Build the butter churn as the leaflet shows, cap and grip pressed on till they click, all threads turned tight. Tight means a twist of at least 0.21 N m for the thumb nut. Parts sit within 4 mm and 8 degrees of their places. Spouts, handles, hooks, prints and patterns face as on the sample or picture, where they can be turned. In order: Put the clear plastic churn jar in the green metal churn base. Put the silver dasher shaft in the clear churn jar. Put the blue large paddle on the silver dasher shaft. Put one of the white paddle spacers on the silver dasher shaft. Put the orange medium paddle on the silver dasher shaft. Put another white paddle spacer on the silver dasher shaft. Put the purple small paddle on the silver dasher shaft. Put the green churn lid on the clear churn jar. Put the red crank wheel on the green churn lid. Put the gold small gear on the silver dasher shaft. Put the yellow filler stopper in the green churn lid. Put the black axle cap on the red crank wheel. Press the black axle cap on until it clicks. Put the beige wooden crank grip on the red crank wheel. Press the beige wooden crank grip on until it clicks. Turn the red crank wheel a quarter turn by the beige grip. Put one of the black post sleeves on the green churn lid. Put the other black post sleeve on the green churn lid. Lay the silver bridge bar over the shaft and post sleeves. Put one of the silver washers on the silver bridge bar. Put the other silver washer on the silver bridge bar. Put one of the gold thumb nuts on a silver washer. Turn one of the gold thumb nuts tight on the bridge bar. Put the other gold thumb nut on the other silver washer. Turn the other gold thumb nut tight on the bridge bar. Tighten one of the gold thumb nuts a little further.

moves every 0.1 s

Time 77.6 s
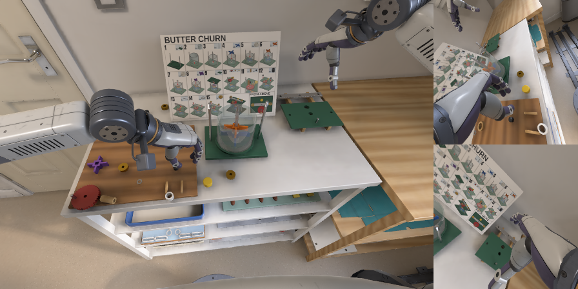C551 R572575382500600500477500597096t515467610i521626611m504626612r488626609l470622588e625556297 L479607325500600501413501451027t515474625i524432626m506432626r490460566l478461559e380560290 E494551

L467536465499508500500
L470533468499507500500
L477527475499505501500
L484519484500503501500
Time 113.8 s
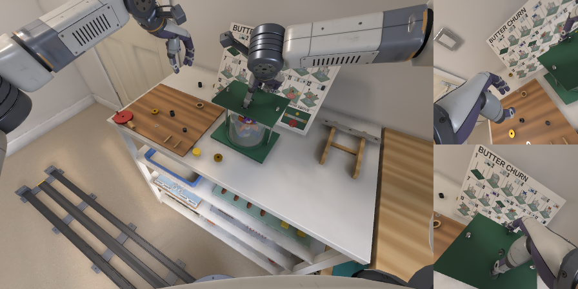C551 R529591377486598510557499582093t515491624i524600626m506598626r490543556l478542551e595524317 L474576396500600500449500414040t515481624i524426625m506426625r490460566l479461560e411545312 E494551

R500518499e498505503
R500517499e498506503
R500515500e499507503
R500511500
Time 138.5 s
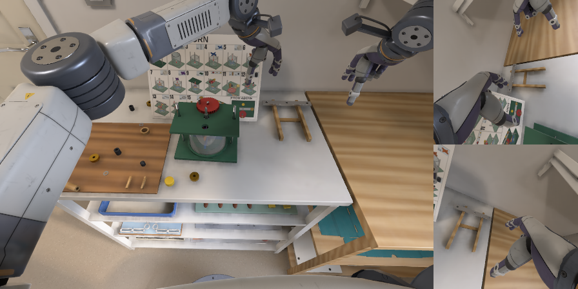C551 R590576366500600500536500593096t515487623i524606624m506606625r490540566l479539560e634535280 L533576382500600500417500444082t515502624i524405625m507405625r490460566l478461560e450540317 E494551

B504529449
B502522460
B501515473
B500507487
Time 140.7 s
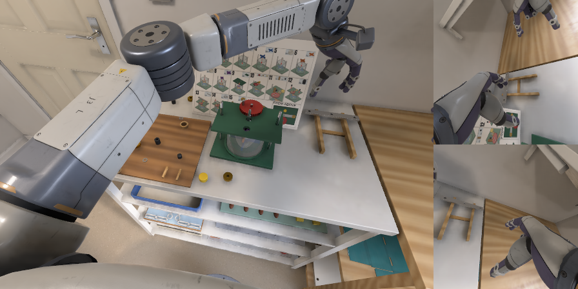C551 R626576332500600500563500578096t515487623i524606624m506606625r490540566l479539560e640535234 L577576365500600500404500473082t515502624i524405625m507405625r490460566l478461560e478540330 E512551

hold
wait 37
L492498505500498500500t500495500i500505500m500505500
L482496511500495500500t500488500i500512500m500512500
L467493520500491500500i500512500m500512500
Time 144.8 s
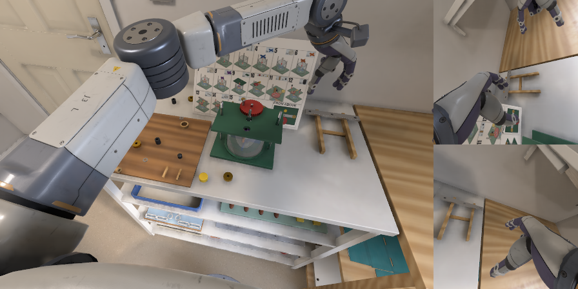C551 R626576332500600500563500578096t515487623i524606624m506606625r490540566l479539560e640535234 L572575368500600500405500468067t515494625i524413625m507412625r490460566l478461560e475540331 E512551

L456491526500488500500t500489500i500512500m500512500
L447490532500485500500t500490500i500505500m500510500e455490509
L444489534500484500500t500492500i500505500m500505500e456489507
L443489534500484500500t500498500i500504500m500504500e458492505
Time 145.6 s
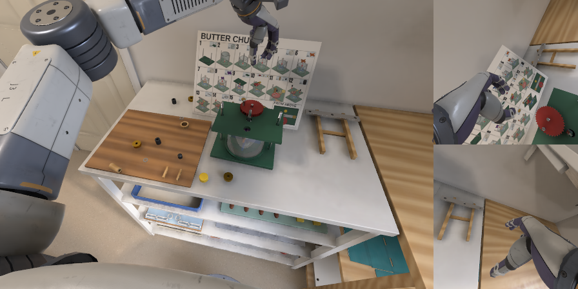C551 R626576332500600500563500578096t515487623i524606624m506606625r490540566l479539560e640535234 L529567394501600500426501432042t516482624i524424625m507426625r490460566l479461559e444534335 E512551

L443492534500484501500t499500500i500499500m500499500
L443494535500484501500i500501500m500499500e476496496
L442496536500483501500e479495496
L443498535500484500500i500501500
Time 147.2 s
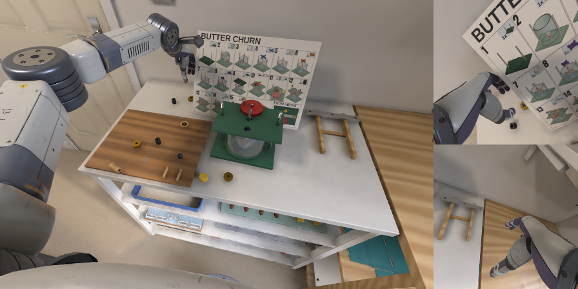C551 R626576332500600500563500578096t515487623i524606624m506606625r490540566l479539560e640535234 L472606428500600500474500403042t515482624i524425625m507425625r490460566l479461560e423551334 E512551

L500561499
L500547500
L501532500
L500515500
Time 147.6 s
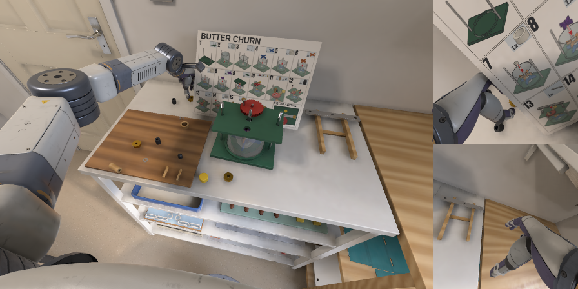C551 R626576332500600500563500578096t515487623i524606624m506606625r490540566l479539560e640535234 L472624428500600500474500403042t515482624i524425625m507425625r490460566l479461560e425561334 E512551

hold
hold
L500500500
hold
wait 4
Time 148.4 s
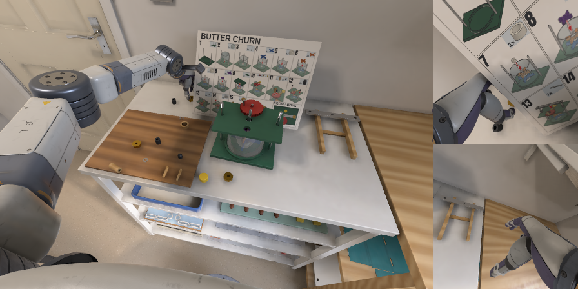C551 R626576332500600500563500578096t515487623i524606624m506606625r490540566l479539560e640535234 L472624428500600500474500403042t515482624i524425625m507425625r490460566l479461560e425561334 E512551

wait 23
L500508500
L500515500
L500517500
L500512501
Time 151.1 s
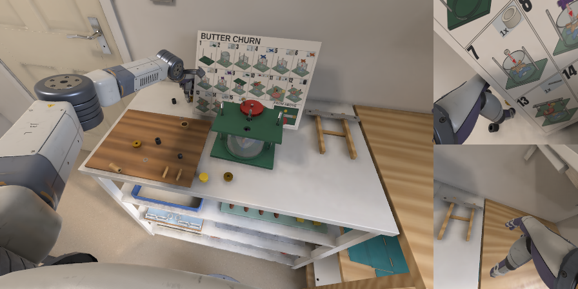C551 R626576332500600500563500578096t515487623i524606624m506606625r490540566l479539560e640535234 L472629428500600500474500403042t515482624i524425625m507425625r490460566l479461560e426564334 E512551

hold
L500503500
hold
Lt500495500i500504500m500505500
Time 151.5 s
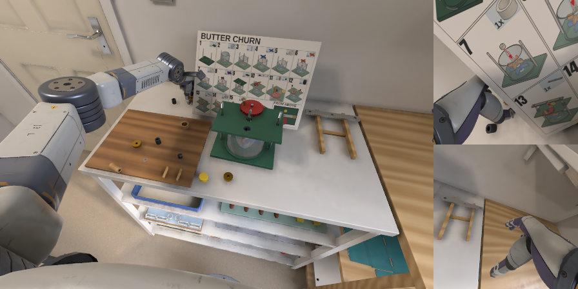C551 R626576332500600500563500578096t515487623i524606624m506606625r490540566l479539560e640535234 L472630428500600500474500403042t515482624i524425625m507425625r490460566l479461560e427565334 E512551

hold
Li500504500m500505500
Lt500496500i500504500m500505500
Lt500496500i500504500m500505500
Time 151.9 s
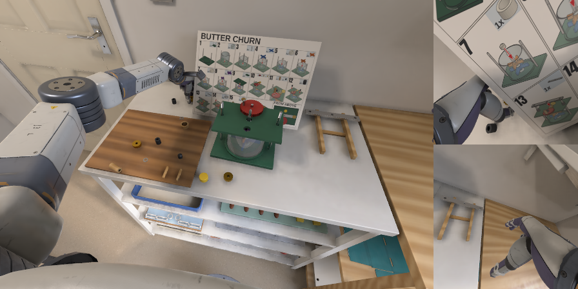C551 R626576332500600500563500578096t515487623i524606624m506606625r490540566l479539560e640535234 L472630428500600500474500403031t515478624i524431625m506432625r490460566l479461560e427565334 E512551

Lt500496500i500504500m500505500
Lt500496500i500504500m500505500
Lt500495500i500504500m500505500
Lt500495500i500504500m500505500
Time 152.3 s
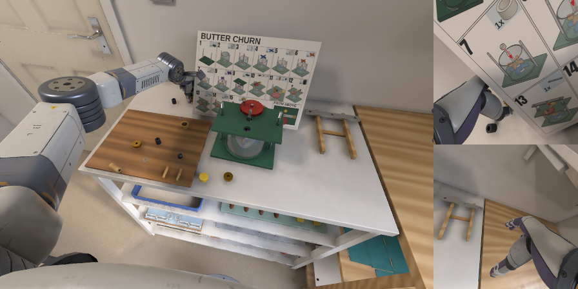C551 R626576332500600500563500578096t515487623i524606624m506606625r490540566l479539560e640535234 L472630428500600500474500403023t515474625i524436625m507437625r490460566l479461560e427565334 E512551

Lt500495500i500504500m500505500
Lt500498500i499500500m500501500
L500501500t501493498i499502499m500503498l500500499
Lt501487496i499504498m499505497r500500497l500500498
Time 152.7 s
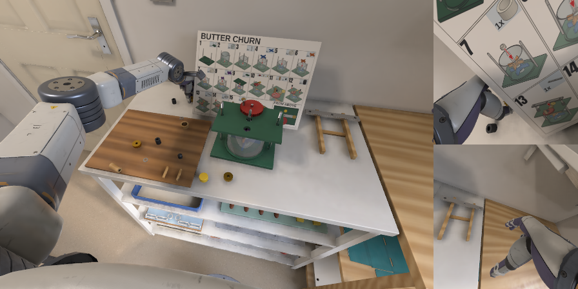C551 R626576332500600500563500578096t515487623i524606624m506606625r490540566l479539560e640535234 L472630428500600500474500403021t515474625i523437625m507439625r490460566l479461559e427565334 E512551

Lt502483495i499507498m499507497l501500497
Lt501485496r500500497
Lm500507497r500500497l501499497
hold
Lr500500497l500500498
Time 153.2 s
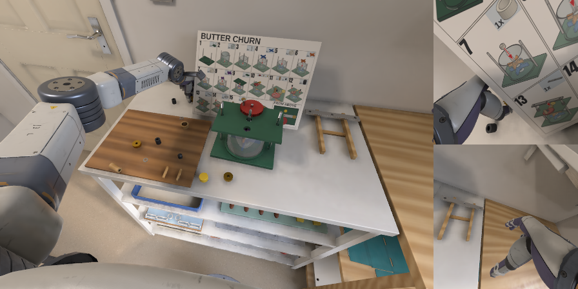C551 R626576332500600500563500578096t515487623i524606624m506606625r490540566l479539560e640535234 L472630428500600500474500403020t515472624i523437625m506439625r490460562l479461556e426565334 E512551

Lr500499497l500500498
hold
Lt500486496r500499497l500499498
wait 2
Lr500499499l500499499
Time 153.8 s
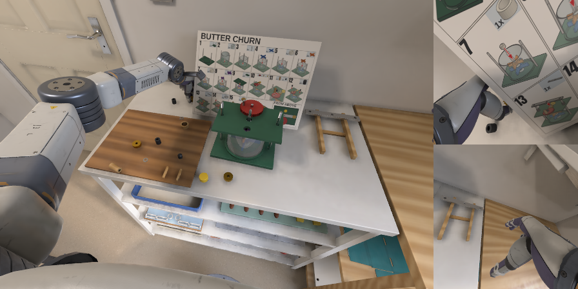C551 R626576332500600500563500578096t515487623i524606624m506606625r490540566l479539560e640535234 L472630428500600500474500403020t515472624i523437625m506439625r490459557l479460552e426565334 E512551

hold
L500494500
L500485500r499499499l500499499e497488501
L500470501
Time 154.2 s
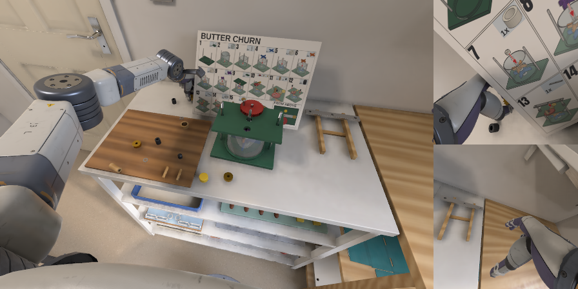C551 R626576332500600500563500578096t515487623i524606624m506606625r490540566l479539560e640535234 L472627428500600500474500403020t515472624i523437625m506439625r490458556l478458551e426563334 E512551

L500458500
L500446500
L500439500
L501435500e499469501
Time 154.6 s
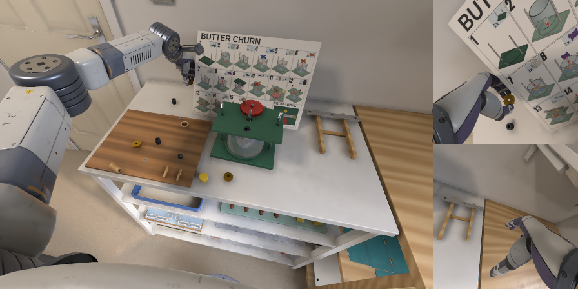C551 R626576332500600500563500578096t515487623i524606624m506606625r490540566l479539560e640535234 L472605428500600500474500403020t515472624i523437625m506439625r489457556l478458551e423554334 E512551

L500434500e501466499
L500438500e503470498
L500443500
L503456496499503501500
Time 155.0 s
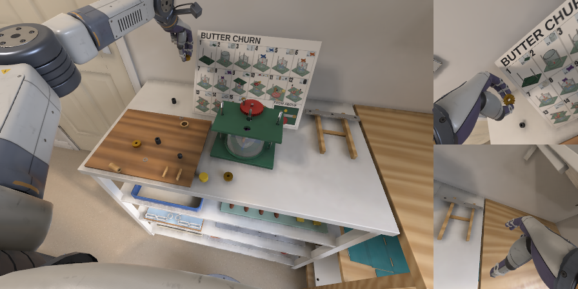C551 R626575332500600500563500578096t515487623i524606624m506606625r490540566l479539560e640535234 L472581428500600500474500403020t515472624i523437625m506439625r489457556l478458551e424542333 E512551

L507472491499507501500
L515485481500515500500
L523493470500523500500
L531498460500530500500t499486496
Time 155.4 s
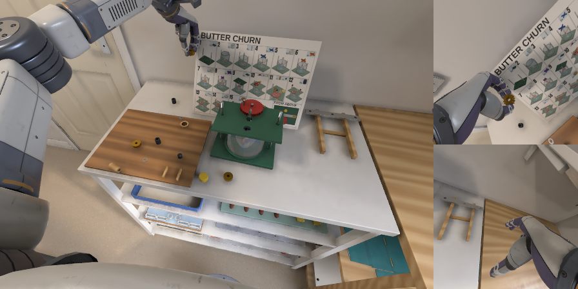C551 R626576332500600500563500578096t515487623i524606624m506606625r490540566l479539560e640535234 L479575419499600500452500412020t515472624i523437625m506439625r489457556l478458551e421539332 E512551

L535502456500533500500e485507496
L536504455500534499500e489506497
L537505454499535499500
L536506454499535500500
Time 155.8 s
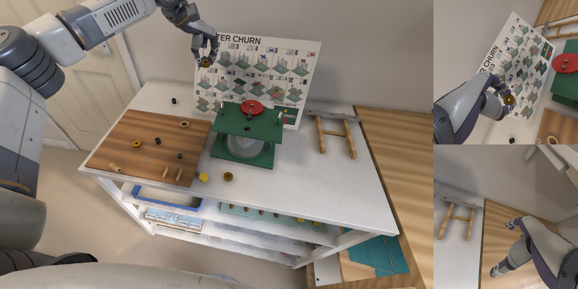C551 R626576332500600500563500578096t515487623i524606624m506606625r490540566l479539560e640535234 L493577402500600500418500443019t514472624i523437625m506438625r489457556l478458551e417542331 E512551

L537506454499535500500
L537507453499535500500
L537507454499535499500
L537508453500536499500e519509507
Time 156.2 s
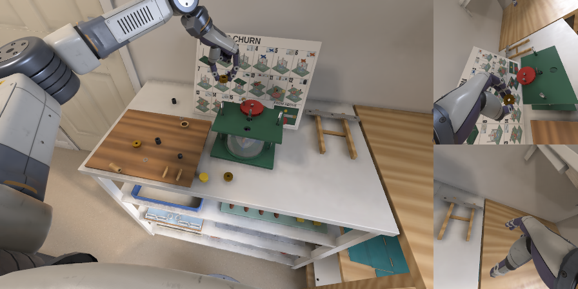C551 R626576332500600500563500578096t515487623i524606624m506606625r490540566l479539560e640535234 L506579385500600500402500481019t514472624i523437625m506438625r489457556l478458551e420547333 E512551

L536509454500535500500e524508508
L535509455500534500500t501487497e526508507
L533509458499531500500e529509507
L527509466499526500500e525507505
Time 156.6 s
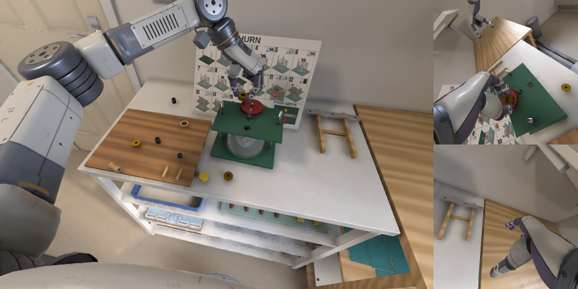C551 R626575332500600500563500578096t515487623i524606624m506606625r490540566l479539560e640535234 L521583366500600500405500532020t514472624i523437625m506439625r489457556l478458551e430550335 E512551

L520506476499519500500
L511505486499510500500
hold
L500500499500501500500
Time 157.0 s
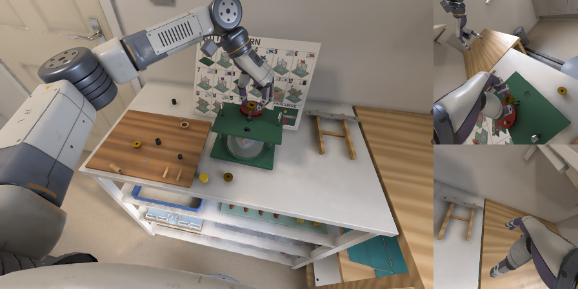C551 R626577332500600500563500578096t515487623i524606624m506606625r490540566l479539560e640536234 L525586361500600500410500544020t514472624i523437625m506439625r489457556l478458551e435552336 E512551

hold
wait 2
Lt502486496
hold
hold
